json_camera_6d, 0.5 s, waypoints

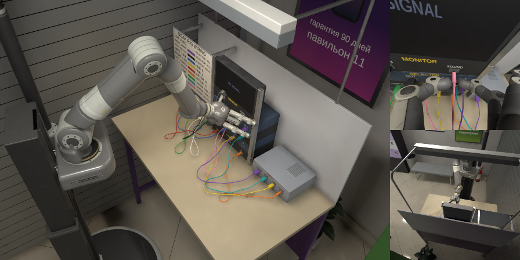R 193 -60 1608, 77 13 62, 49 49 -72, 13, tips 0 -20 158, 30 124 157, 0 17 160, -30 124 157. Camera 1338, 0 -73 -69
{"arm": {"position": [0.193, -0.060, 1.608], "rotation": [0.404, -0.859, -0.316, 0.494, 0.495, -0.715], "gripper": 0.013, "thumb": [0.000, -0.020, 0.158], "index": [0.030, 0.124, 0.157], "middle": [0.000, 0.017, 0.160], "ring": [-0.030, 0.124, 0.157]}}

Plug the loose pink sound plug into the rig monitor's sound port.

{"arm": {"position": [0.192, -0.052, 1.613], "rotation": [0.253, -0.850, -0.462, 0.512, 0.523, -0.682], "gripper": 0.013, "thumb": [0.000, -0.019, 0.158], "index": [0.030, 0.125, 0.156], "middle": [0.000, 0.017, 0.160], "ring": [-0.030, 0.124, 0.157]}}
